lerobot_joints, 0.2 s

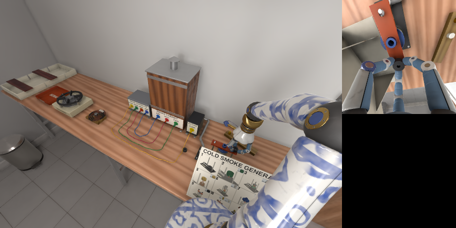R joints 47 27 32 111 -17 49 65, 453 -144 982, -1 3 -100, 32 -95 -3, 22, tips 0 -20 147, 17 8 146, -17 8 146. Torso joints 580. Base. Camera 22 157 1609, 73 4 -69, 6 -100 0
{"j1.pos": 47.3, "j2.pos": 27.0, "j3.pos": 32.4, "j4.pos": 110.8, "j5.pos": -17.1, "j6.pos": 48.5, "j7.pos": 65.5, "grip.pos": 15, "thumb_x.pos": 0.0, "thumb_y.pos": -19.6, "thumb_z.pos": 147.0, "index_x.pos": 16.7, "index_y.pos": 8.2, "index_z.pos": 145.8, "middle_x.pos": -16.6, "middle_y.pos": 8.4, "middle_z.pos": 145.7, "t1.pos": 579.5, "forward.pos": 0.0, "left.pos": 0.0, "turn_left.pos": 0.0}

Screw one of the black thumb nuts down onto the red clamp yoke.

{"j1.pos": 43.4, "j2.pos": 25.6, "j3.pos": 27.1, "j4.pos": 111.3, "j5.pos": -14.0, "j6.pos": 46.9, "j7.pos": 90.0, "grip.pos": 4, "thumb_x.pos": 0.0, "thumb_y.pos": -9.7, "thumb_z.pos": 142.8, "index_x.pos": 4.8, "index_y.pos": 5.2, "index_z.pos": 140.9, "middle_x.pos": -6.3, "middle_y.pos": 2.8, "middle_z.pos": 140.7, "t1.pos": 579.0, "forward.pos": 0.0, "left.pos": 0.0, "turn_left.pos": 0.0}
